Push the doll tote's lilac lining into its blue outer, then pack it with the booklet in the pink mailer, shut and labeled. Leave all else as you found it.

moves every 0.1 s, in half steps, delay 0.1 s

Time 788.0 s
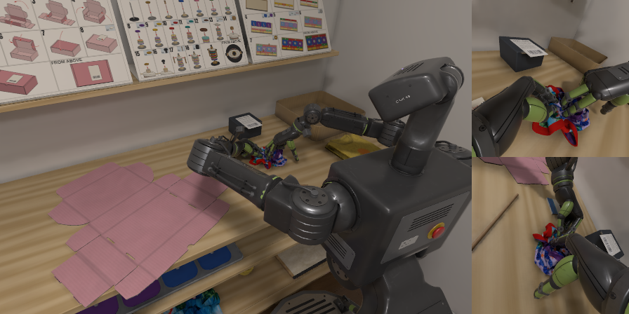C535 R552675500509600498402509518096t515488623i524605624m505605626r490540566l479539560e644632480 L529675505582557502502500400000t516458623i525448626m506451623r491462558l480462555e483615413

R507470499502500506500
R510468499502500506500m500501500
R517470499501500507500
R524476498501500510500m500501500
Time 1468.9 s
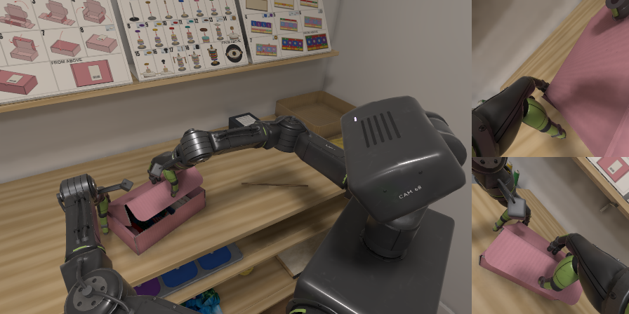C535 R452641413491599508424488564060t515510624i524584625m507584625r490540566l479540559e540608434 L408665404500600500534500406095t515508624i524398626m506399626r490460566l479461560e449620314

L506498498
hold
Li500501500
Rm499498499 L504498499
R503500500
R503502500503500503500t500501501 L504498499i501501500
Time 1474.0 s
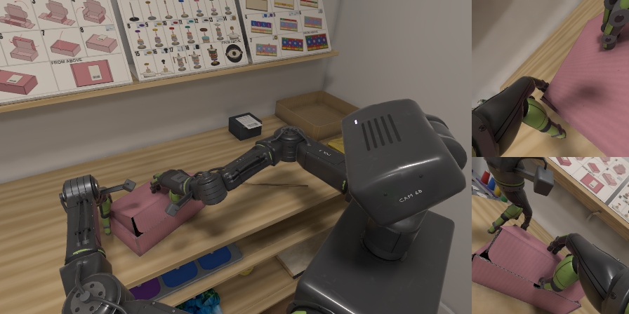C535 R451653412466590528431456558062t514508624i524584625m506585625r490541560l478541555e542617436 L409665404500600501534500406095t515508624i524399626m506399626r490460566l479461560e448621313

R495500507495500494500i500497500
R494498508494500492500t500504500r500500501
R492498509495500494500i500499500r500500501l500500501 L504498499i501502501
R495500507t500505500r500500502
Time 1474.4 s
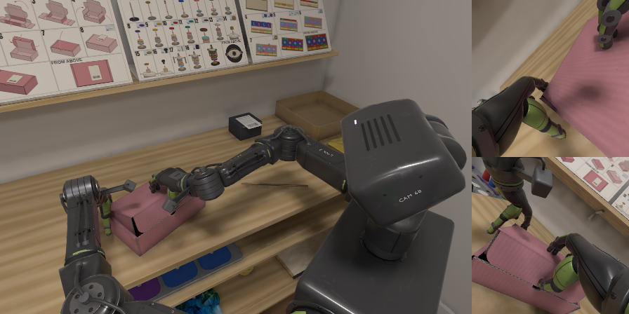C535 R450652413470592525430461559062t514505624i524582625m506583625r490541561l479540556e541616435 L409665404500600500534500406094t515508624i523399625m506399626r490460566l479461560e448621312

R498502504i500501500m500499500l500500502
R501506502501500502500
R504510499504500505500r500500501
Li502503501
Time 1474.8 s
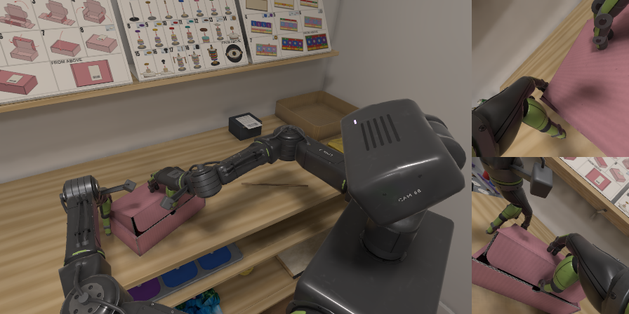C535 R449653414471592525429461559063t513505624i524582625m506582625r490541563l479540557e541616435 L409665404500600500534500406095t515508624i523398625m506399626r490460566l479461560e448621312

R503506500501502502500i500499500
Rt501504500
R501502502500500500500
Rr500500501l500500501
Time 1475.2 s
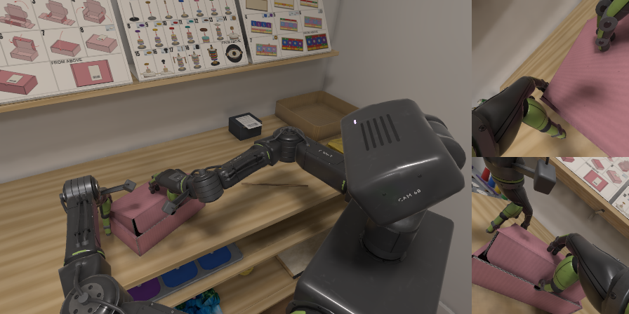C535 R449654413469591527430459559063t513505624i524583625m506583625r490541564l479540558e541617435 L409665404500600500534500406095t515508624i524398625m506399626r490460566l479461560e448621312

Rt502504501
R501502502
R503502500497500497500 Li501504501
R504502499494500492500t501507500m500498500l500500499e500494500
R504502499488500486500t501512500i499497500m500495500r500500498l500500498e500490500
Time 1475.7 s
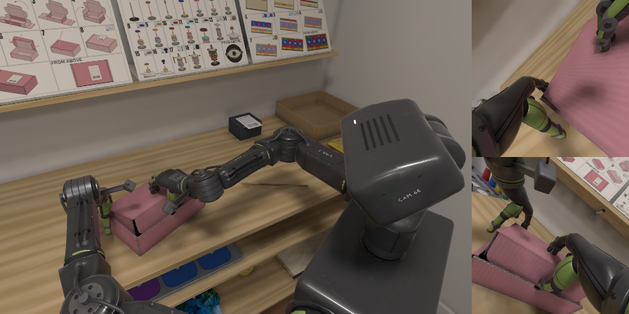C535 R449654413469591526430460559063t514505624i524583625m506583625r490541565l479540559e542617435 L409665404500600500534500406095t515508624i524398625m506399626r490460566l479461560e448621312

R506504498485500482500r500500497 Li501503501
R506508498482500479500t501509500i500496500l501501498
R504506499482500479500r499500497l501501498 Li501502501
R503504497486500483500l500501498
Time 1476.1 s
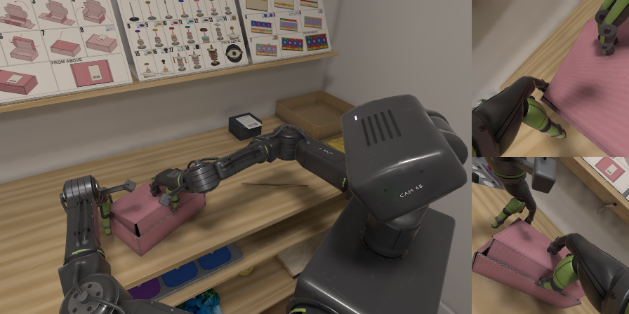C535 R451655412481597517426474562058t515510624i523581625m506584625r491541562l479540556e541615435 L409665404500600500534500406094t515508624i524400626m506399626r490460566l479461560e448620312

R503502497488500489500t501504500r500501498l500500498 Li501502501
Rt500502500i500499500m500495500l500500499 Li501502501
R502502499497500497500m500496500r500500501l501499501 Li500501500
Rt500501500
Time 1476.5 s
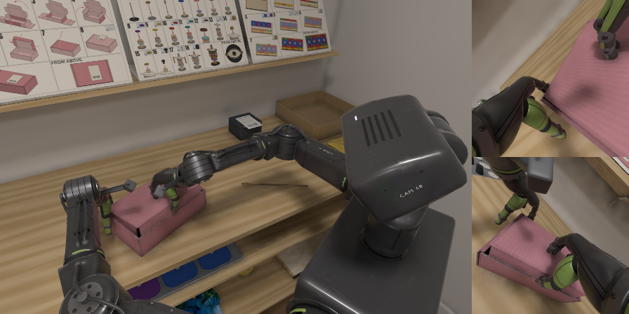C535 R451655412488599509424485564056t515511624i524580625m507583625r490542560l478541554e540615434 L410665404500600501534500406094t515508624i524400626m506399626r490460566l479461560e448620312

Ri500501500r500499502l500499502
R502502499497500497500m500497500r500500502l500500502
R503504500495500494500t501500500r500500502 Li500499500
R503508500492500491500r500500502
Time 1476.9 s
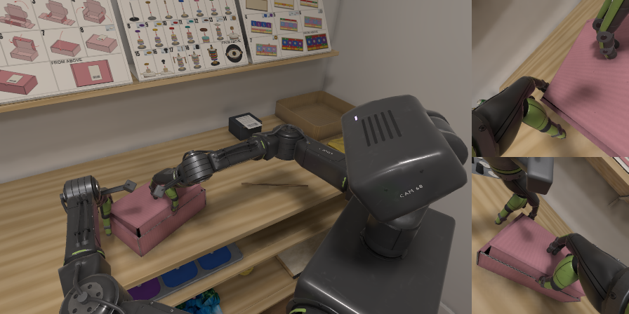C535 R451655412489599509424486564056t515510624i524580625m506583625r490541562l478540556e540615434 L410665404500600500534500406094t515508624i524400626m506399626r490460566l479461560e448620312

R502512499488500486500l500500501
R502514499486500483500t500501500 Li500501500
R502512499486500483500
R502512499487500488500t499500500i500503500m500501500r500499502l501499502
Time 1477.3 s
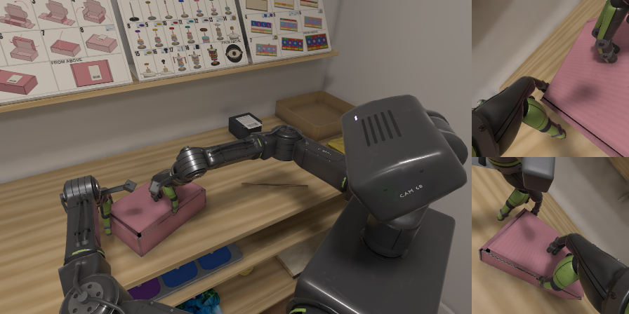C535 R451657412498600502423497564057t515510624i524580625m506583625r490541564l478540558e539615433 L410665404500600500534500406095t515508624i524398626m506399626r490460566l479461560e448620312

R503508500491500492500t500499500i500504500m500503500r500500502l500500501
R503506500496500495500t500499500r500500502l500500501 Li500499500
hold
Rm500502501
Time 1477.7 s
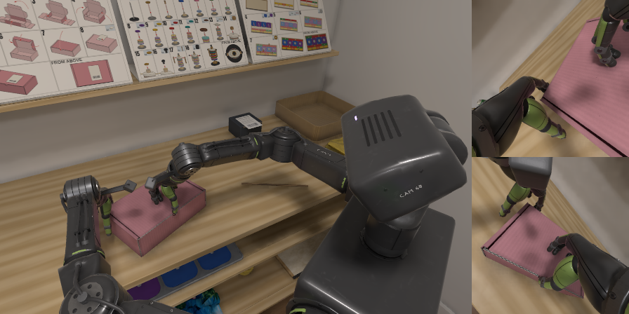C535 R451659412505600496423506564059t515510624i524583625m506584625r490540566l478539559e537615432 L410665404500600500534500406095t515508624i524398625m506399626r490460566l479461560e448620312

L502498499
Ri500502500m500502501 Li500501500
Li500502500
hold
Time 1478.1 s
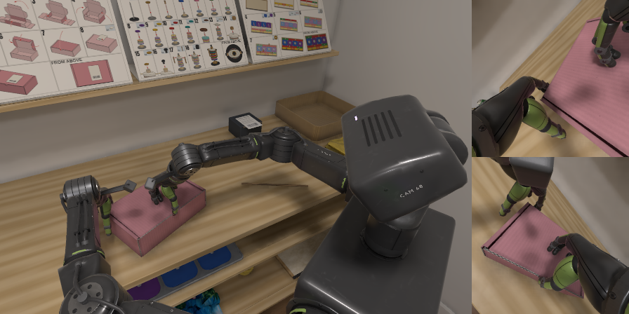C535 R451659412505600496423507564059t515509624i524584625m506584625r490540566l478539559e537616432 L410665404500600500534500406095t515508624i524398625m506399626r490460566l479461560e448620312

Rm500503501 L499498498
Ri500500501 L494496500i500499500
R501500502i500499500 L489494496
L484492493
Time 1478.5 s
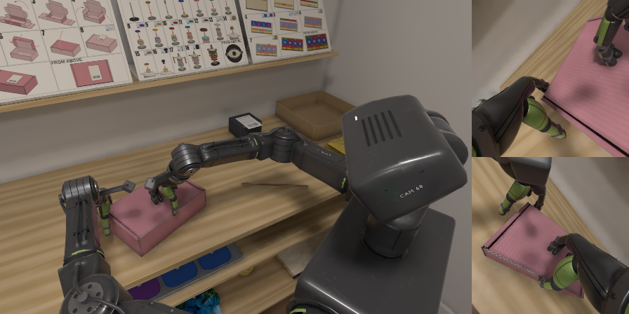C535 R451659412505600496423507564060t515509624i524585625m506584625r490540566l478539559e537616432 L409665403500600500534500406095t515508624i524399625m506399626r490460566l479461560e448620312

L476488484
Rm500503501 L472482476
L470478465
R501498502 L471474459
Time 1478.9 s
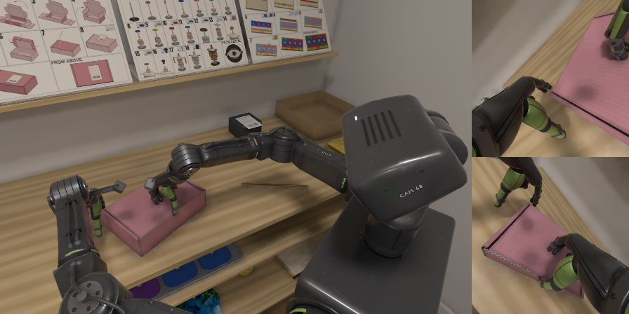C535 R451659412505600496423507564059t515509624i524584625m506584625r490540566l478539559e537616432 L403663400500600500534500406095t515508624i524398625m506399626r490460566l479461560e448619312

R501492502 L484462459504506502500
R501486502 L502452459508514504500
R504480502501500502500m500501500e503484503 L523440459513520503500
R508474504504500505500m500498499 L540430461515524503500e486490431
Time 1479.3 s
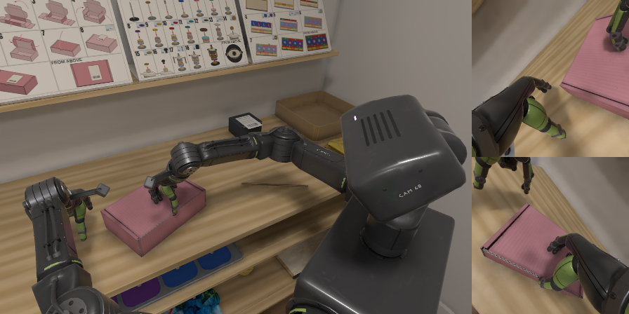C535 R451658412506600496424507564061t515509624i524584625m506587626r490540566l478539559e537615432 L399656391499600503529504404095t515508624i524398625m506399626r490460566l479461560e445618303

R512468511510500512500 L544432465515526503500
R515462518515500518500 L538442473514522501500
R519464523518500521500 L526464484508514501500
R521462524519500523500 L515480493504508502500
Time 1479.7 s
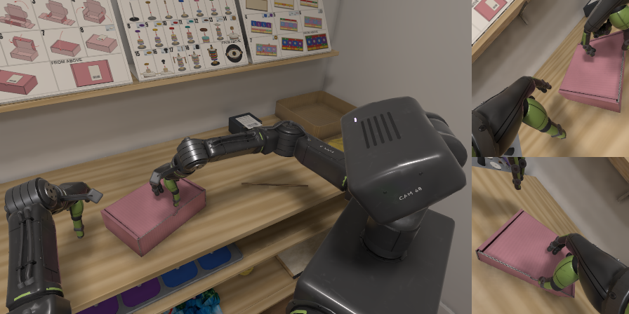C535 R453651415495600505424493564060t515509624i524584625m506585625r490540566l478539559e543611436 L408641384498599516510516402095t515508624i524398625m506399626r490460566l479461560e443616288

R517468520517500520500
R512478511512500514500
R507488505 L502498499
R504494502501500502500
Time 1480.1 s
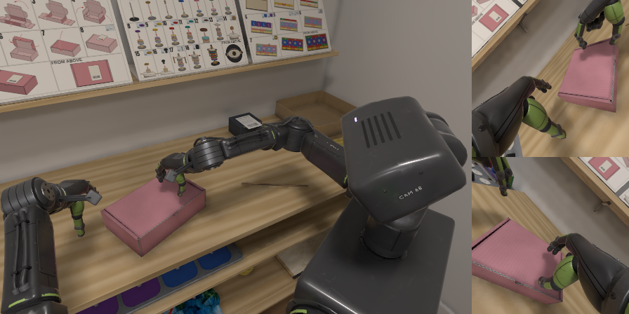C535 R456645419482597515425476562060t515509624i524584625m506585625r490540566l478539559e547610439 L409640383498599517508517402095t515508624i524398625m506399626r490460566l479461560e443616287

hold
hold
R513496512503502503500t500503500i500496500m500496500 Lt500496500i500504500m500503500
R526494525506502508500t500512500i500488500m500488500 Lt500494500i500505500m500504500
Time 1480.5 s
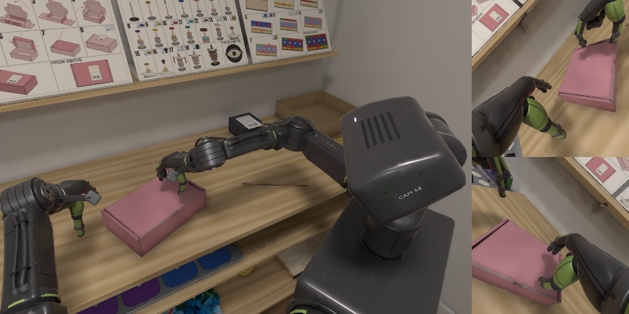C535 R456644420481597517426475562058t515510624i524583625m506584625r490540566l478539559e548610440 L409640383498599517508517402093t515507624i524400626m506399626r490460566l479461560e443616287

R546490542510504512500m500488500 Lt500495500i500504500m500504500
R562484555513506515500t500510499i499495500m500496499r500500499e570500533 Lt500495500i500504500m500504500
R571482566514506517500t500502500i500498500m500497500r499500500e588498536 Lt500495500i500504500m500504500
R574482569517506517500t500508498i499495499m500494499r500500499e591504531 Lt500495500i500504500m500504500
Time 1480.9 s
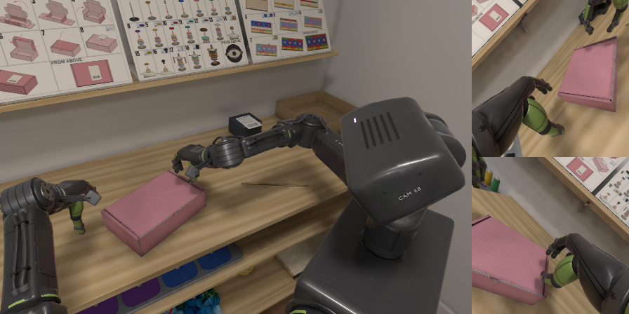C535 R466642430473593525431463562037t515522624i523573625m506574625r490540566l478539559e558611445 L409640383498599517508517402081t515501624i524405626m506404626r490460566l479461560e443617287

R574484569517506517500t502522494i499487497m500487496r500500497l501500498e594510525 Lt500495500i500504500m500505500
R572486570517506517500t500506500i500497500m500498500r501500500l501500500e600514520 Lt500495500i500504500m500505500
R569486573516506516500t499492502i501505501m500505502r500500501e600510513 Lt500495500i500504500m500505500
R569494573514506514500t499486503e598512504 Lt500495500i500504500m500505500e500500503
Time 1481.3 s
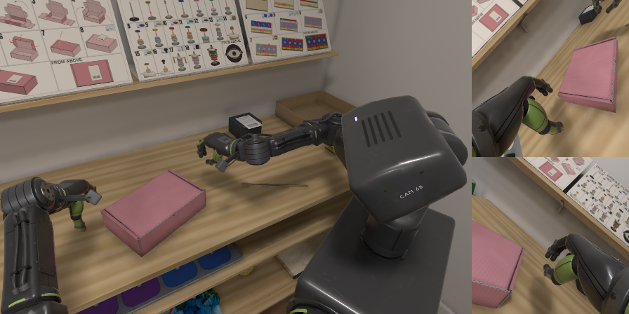C535 R481639446463585538439447559018t516533622i523566624m506567624r491540565l479539558e579612451 L409640383498599517508517402069t515495624i524410626m506410626r490460566l479461560e443616287

R566498575513508512500l500500501e595512498 Lt500495500i500504500m500505500
R563506578512508511500e584512492 Lt500496500i500504500m500505500
R558508579513508510500e579510488 Lt500496500i500504500m500505500
R560506580513508510500 Lt500496500i500505500m500505500
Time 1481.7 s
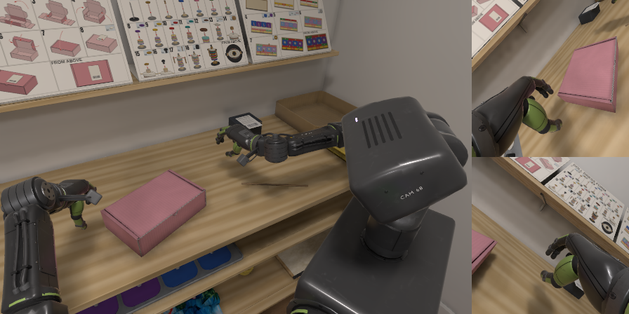C535 R497639466457576549449435556035t515522624i524572625m506572625r490540566l479539560e604615450 L409640383498599517508517402057t515489624i524416626m506417626r490460566l479461560e443616287

R558506579511508509500 Lt500496500i500505500m500505500
R560508580511508509500 Lt500496500i500505500m500505500
R561508579511508509500 Lt500496500i500505500m500505500
R561506579513508510500 Lt500496500i500505500m500506500
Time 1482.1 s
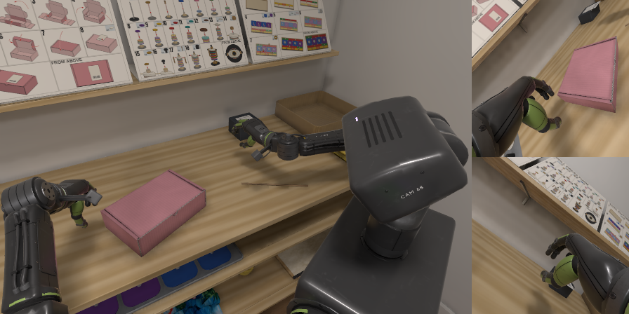C535 R510641485455568558457427553035t515522624i524572625m506572625r490540566l479539560e619616446 L409640384498599517508517402046t515484624i524422626m506424626r490460566l479461560e443616287

R558506579513508510500 Lt500496500i500505500m500506500
R560508580511508509500 Lt500496500i500506500m500506500
R560508580511508509500 Lt500496500i500506500m500506500
R558508579512508508500 L500498497502500499500t500496500i500506500m500506500
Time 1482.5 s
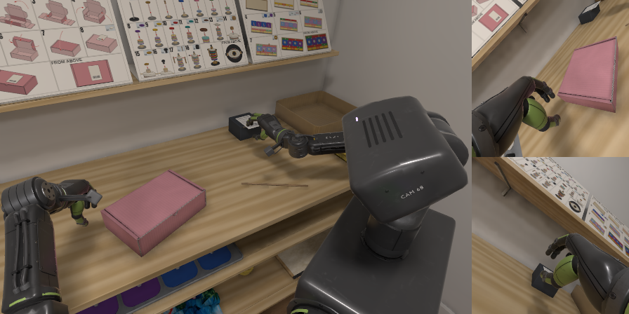C535 R521642501454561565464421549035t515522624i524572625m506572625r490540566l479539560e625616443 L409640384498599517508517402035t515480624i524429626m506430626r490460566l479461560e443616288

R553518576512508508500 Lt500496500i500506500m500506500
R548530572511506509500 Lt500496500i500506500m500506500
R537544566509504508500 Lt500496500i500506500m500506500
R528550558509502508500e470518514 Lt500495500i500506500m500506500
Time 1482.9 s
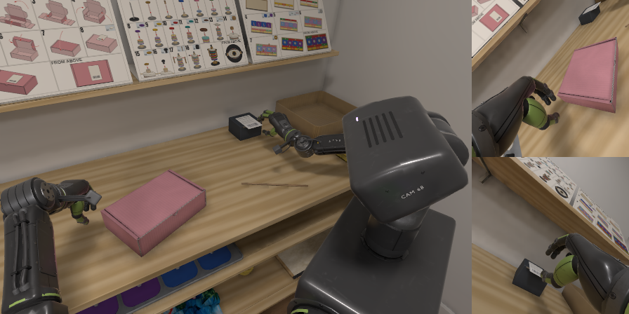C535 R532648518454552572472415544035t515522624i524572625m506572625r490540566l479539560e627618442 L409640384499598518508518402023t515475624i524436626m506438626r490460566l479461560e443616287

R516542541507502505500e473512512 Lt500495500i500506500m500506500
R511524525505500503500 Lt500495500i500506500m500506500
R506510510 Lt500495500i500506500m500506500
R504502502 Lt500495500i500506500m500505500
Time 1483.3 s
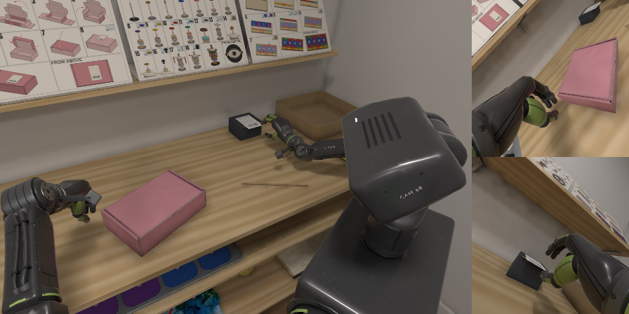C535 R536656527452547574474412540035t515522624i524572625m506572625r490540566l479539560e621621444 L409640384499598518508518402008t515468624i524445626m506446626r490460566l479461560e443617287

Lt500495500i500505499m500503499
Lt500495500
Lt500495500
Lt500495500
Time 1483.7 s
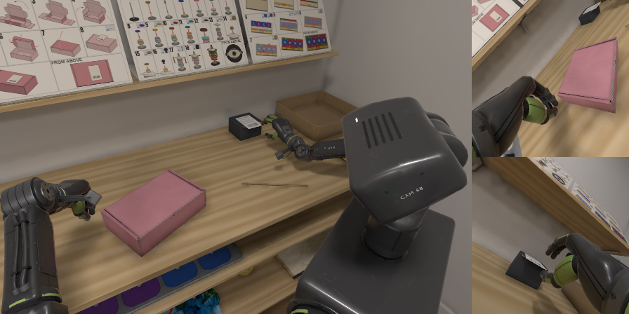C535 R536656527453547574475412540035t515522624i524572625m506572625r490540566l479539560e621621444 L409640384499598518508518402000t516463625i524450625m506450625r490460566l479461560e443617287

R499496496 L500498497t499495500
L499498496t501490496i499505499m500505498r500499499l500499499
Lt503475488i496512495m499512493r500500497l500500498
R500496497 Lt504471485i495515493m499514492l501500497
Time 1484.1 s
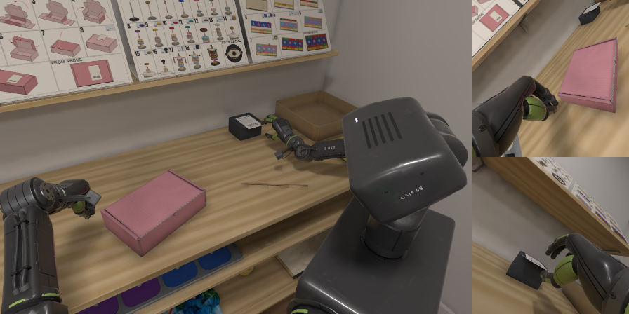C535 R536656527453547574475412540035t515522624i524572625m506572625r490540566l479539560e621621444 L409640383499598518508518402000t515458624i524450625m506451625r490460566l479461559e443617287

Lt502481491i497510495m499509495r500500497l501499497
Lt501490496i498505498m499504498r500500497l501499497
R497498503 Lt500500499i498499501m499499501r500500497
R492502509500502500500 Lt499500499m498498501r500500497l500500498
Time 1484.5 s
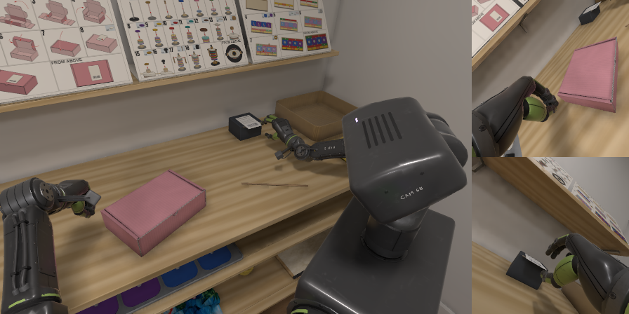C535 R536656527453547574475412540035t515522624i524572625m506572625r490540566l479539560e621621444 L409640383499598518508518402000t516457623i524449626m507452624r491460561l479460555e443617287

R487508519 Ll500500498
R482512531500502500500 Lr499499499l499499499
R478514536 Lr499498500
R477512535500502500500 Ll500500501
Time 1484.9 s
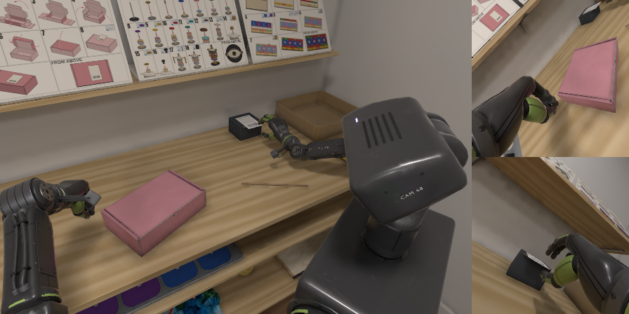C535 R532659533453547575475412540035t515522624i524572625m506572625r490540566l479539560e616623446 L409640383499598518508518402000t516458623i524450626m506451625r490460559l478459553e443617287

R480508530
R483504527 Lr500500501
R485502523 Lt501498500m500501500
R485502520
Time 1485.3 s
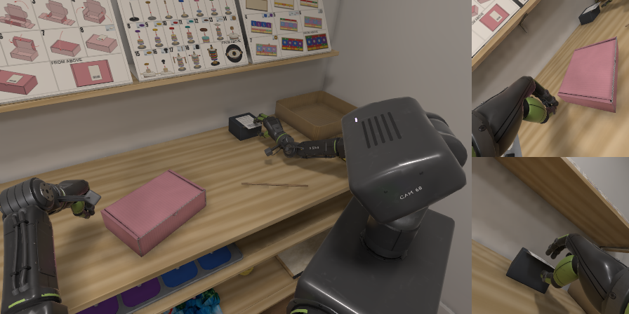C535 R528661540454547575475412540035t515522624i524572625m506572625r490540566l479539560e607627448 L409640383499598518508518402000t516458623i524450626m506451625r490459560l478460554e443617287

R489500517 Li499502499
R492498512
R497498505
R500496500
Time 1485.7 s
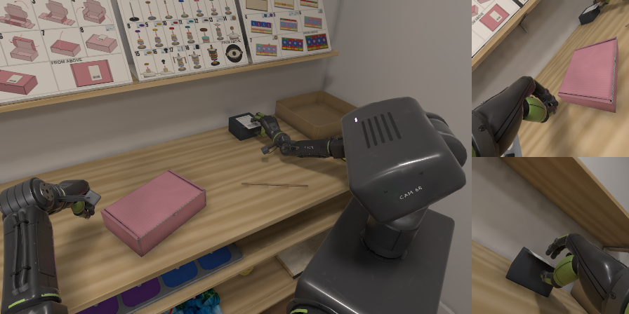C535 R526662543454547575475412540035t515522624i524572625m506572625r490540566l479539560e602629449 L409640383499598518508518402000t516458624i524450626m506451625r490459560l478460554e443617287

hold
R500496497
hold
Rt500505500i500496500m500495500
hold
Ri500496500m500495500
Rt500504500i500496500m500495500
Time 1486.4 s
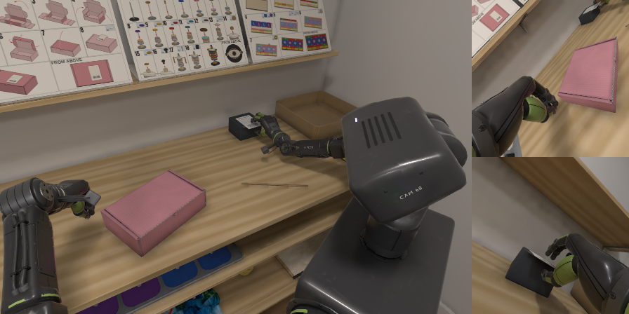C535 R526662544454547575475412540027t515526624i524568625m506567625r490540566l479539560e601629449 L409640383499598518508518402000t516458624i524450626m506451625r490459560l478460554e443617287

Ri500496500m500495500
Rt500503500i500496500m500495499
Rt500504500i500496500m500494499
Ri500496500m500495500
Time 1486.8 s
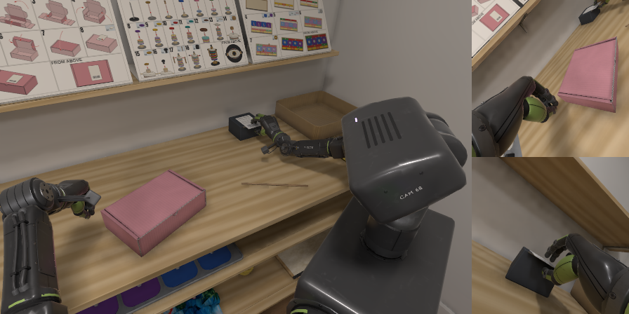C535 R526662544454547575475412540019t515529624i524564625m506562625r490540566l479539560e601629449 L409640383499598518508518402000t516458624i524450626m506451625r490459560l478460554e443617287

Rt500504500i500496500m500496500
Rt500504500i500496500m500496500
Rt500504500i500496500m500495500
Rt499504500i500496500
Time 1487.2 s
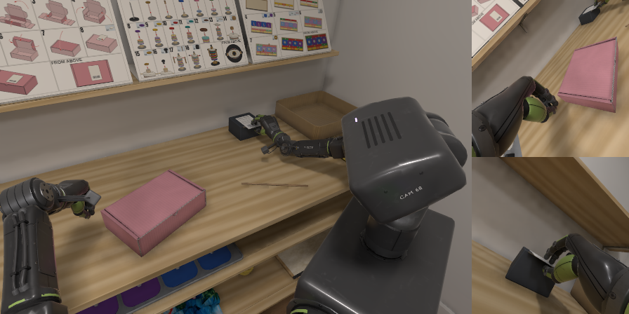C535 R526662544454547575475412540009t516534624i524559625m506556625r490540566l479539560e601629449 L409640383499598518508518402000t516458624i524450626m506451625r490459560l478460554e443617287

Rt499504500i500496500m500501500
Rt500504500i500496500
Rt500505500i500495500
Rt501507497i499496498m500495498
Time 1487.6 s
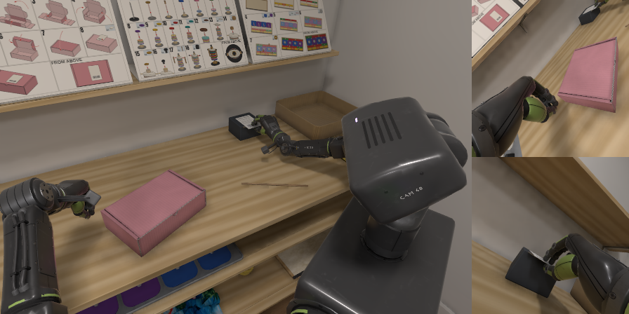C535 R526662544454547575475412540002t515538624i524555626m506556626r490540566l479539560e601629449 L409640383499598518508518402000t516458624i524450626m506451625r490459560l478460554e443617287

Rt503523490i497489495m499487494r500500498l500500498
Rt505536479i495481490m498481489r500500497
Rt506537477i495479489m498479488r500500497l501500497
Rt505535478r500500497
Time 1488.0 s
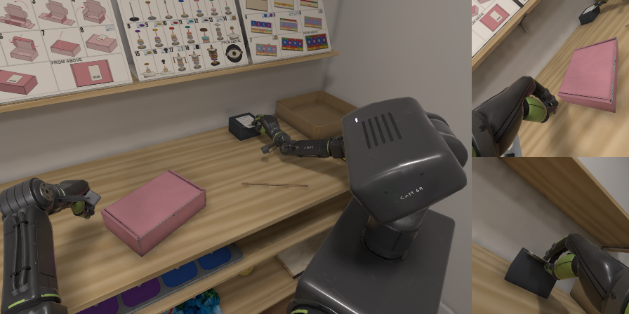C535 R526661544454547575476412540000t515543623i523554625m506555625r490540564l479539558e601629449 L409640383499598518508518402000t516458624i524450626m506451625r490459560l478460554e443617287

Rt506534479i497478488m497478487r500500497l501501498
R500506497499500498500r500500497l500500498
Rr500500497l500500498
R502504496
